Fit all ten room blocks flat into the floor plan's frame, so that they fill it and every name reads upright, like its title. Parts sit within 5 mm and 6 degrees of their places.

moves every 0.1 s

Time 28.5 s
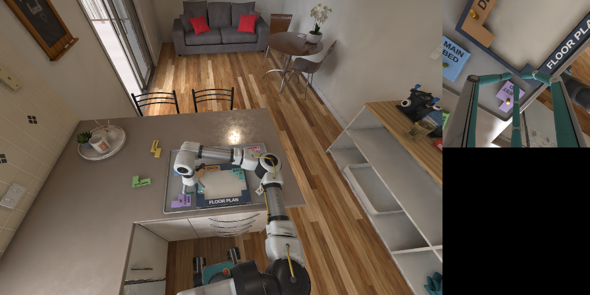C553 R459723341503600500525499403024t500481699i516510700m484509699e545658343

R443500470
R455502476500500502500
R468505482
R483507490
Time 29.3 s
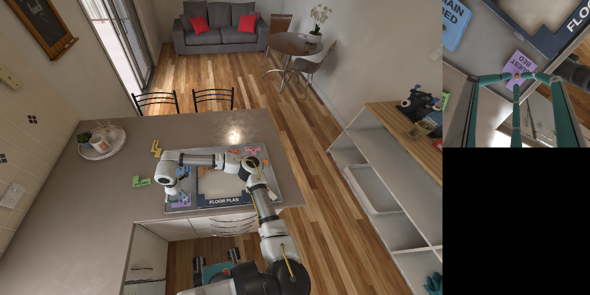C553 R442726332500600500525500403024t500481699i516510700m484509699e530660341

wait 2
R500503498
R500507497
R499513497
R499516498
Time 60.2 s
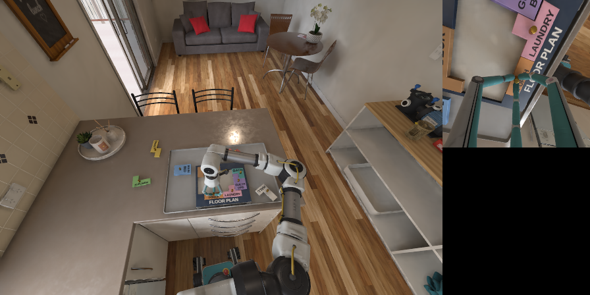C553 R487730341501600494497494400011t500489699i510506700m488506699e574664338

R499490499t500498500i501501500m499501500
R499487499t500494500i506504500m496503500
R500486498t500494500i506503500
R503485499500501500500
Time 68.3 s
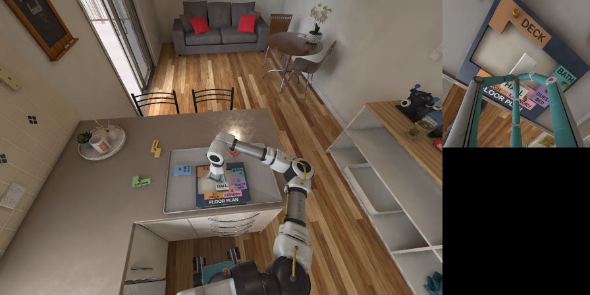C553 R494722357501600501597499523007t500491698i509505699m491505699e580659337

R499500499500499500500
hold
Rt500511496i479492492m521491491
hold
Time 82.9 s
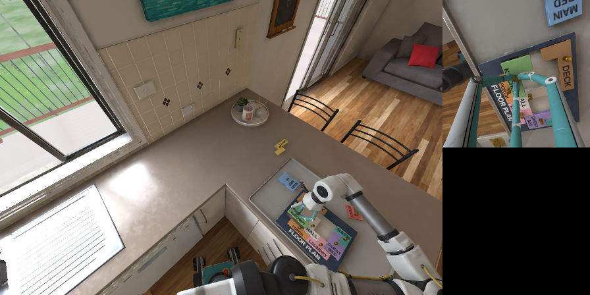C553 R597723313496600496599503490008t500488699i509505699m492505700e641654237

Ri489492495m513491494
hold
R499499500
hold
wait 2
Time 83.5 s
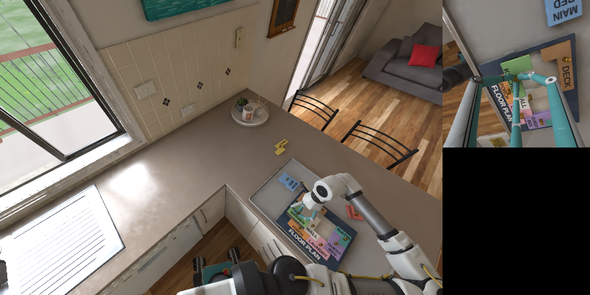C553 R597723314496600496599503490008t500488699i509504699m492505699e641654237

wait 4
R499499499499500501500
R500501499499500503500
R501504499498499503500
R501506499498499503500
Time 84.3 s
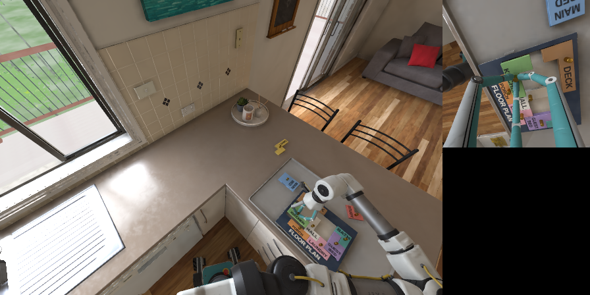C553 R597724314494600495599506491008t500488699i509504699m492505699e641654237

R500508498
R499508499
R499508499500500501500
R499506499
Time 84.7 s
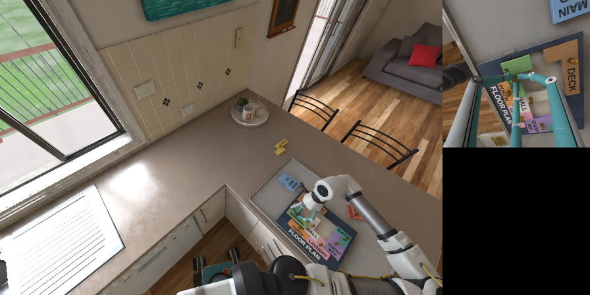C553 R597727313492599494599507491008t500488699i509504699m492505699e641654237

R499506499
R499505499
R499505499
R498504499
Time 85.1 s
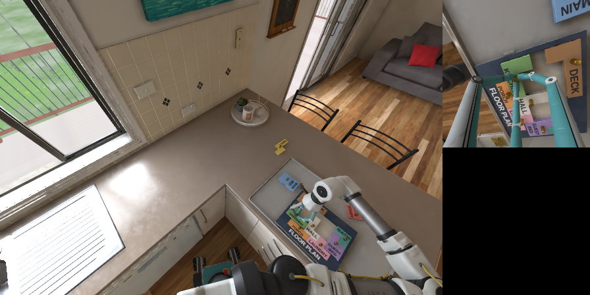C553 R597729313492599494599508491008t500488699i509504699m492505699e640654237

R497503499
R495502498
R496501498
R497501499
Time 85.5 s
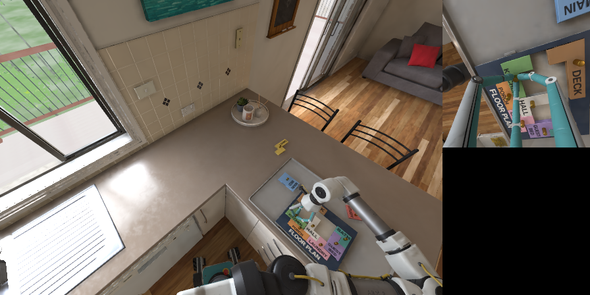C553 R596730313492599494599508491008t500488699i509504699m492505699e640654237

R498501499
hold
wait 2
R498498499t500508498i491494497m509493496
R498497499t500503499i497498499m503497499
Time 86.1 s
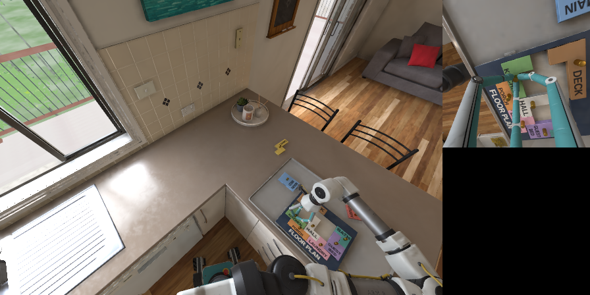C553 R596730313492599494599508491008t500488699i509505699m492505699e640653237

R498496499t500499500i501500500m499500500
R499495500t500499500i501500500m499500500
R499493500t500498500i501501500m499501500
R499490500t500498500i502501500m498501500
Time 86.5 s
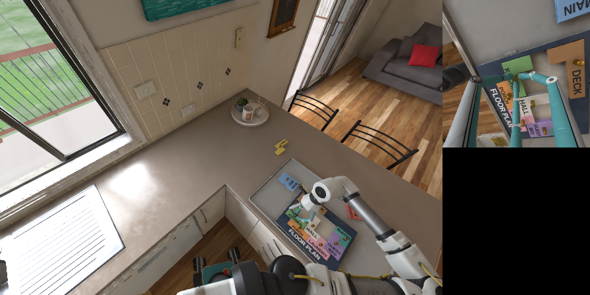C553 R596729313492599494599508491013t500486699i511506700m490506700e640653237

R499488499t500495500i505503500m494503500
R499486500i505503500m494503500
R499485504
R500486511
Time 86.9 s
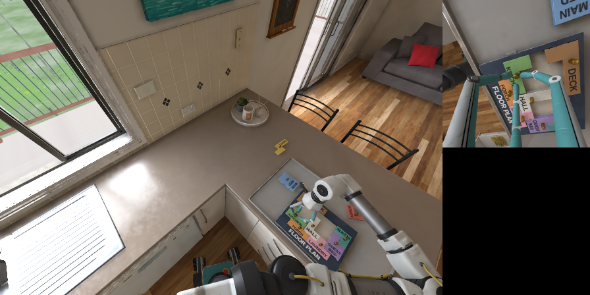C553 R596725314492599494599508491024t500481699i516509700m484509700e640653238

R500489528501500499500e502505527
R501494544502500499500e502507540
R501497559503500498500
R501498565503501498500i500501500
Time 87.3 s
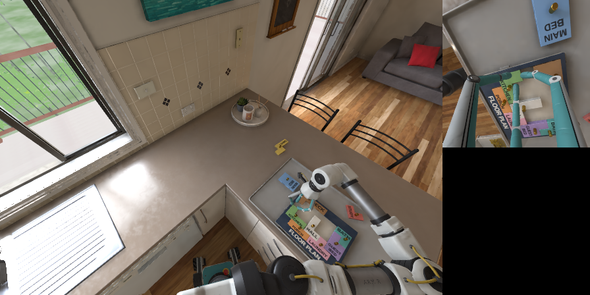C553 R596723328493600495599507491024t500481699i516509700m484509700e641655249

R501498567504501498500
R501498568505501498500
R501498568505500497500
R501499568505500497500
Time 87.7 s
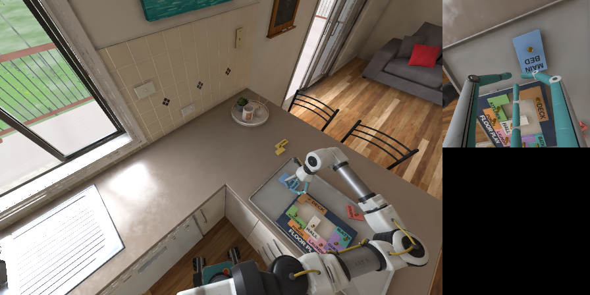C553 R597723351495600499599505491024t500481699i516510700m484509700e639656268

R501499568505500497500
R501499567506501497500
R501498567506501497500
R501498567506501497500
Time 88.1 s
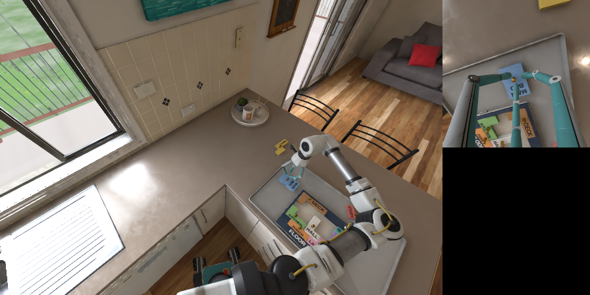C553 R598723373498600505599503490024t500481699i516510700m484509700e633658285

R501498567506501497500e476501548
R501498568506501497500e473498548
R501498568506500497500e470498547
R501498567505500497500
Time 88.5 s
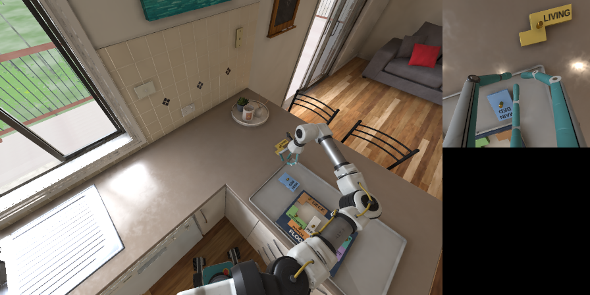C553 R598723396500600510599501490024t500481699i516510700m484509700e624657301

R500498567505500497500
R501498566505501497500
R500498564
R501499559504501498500
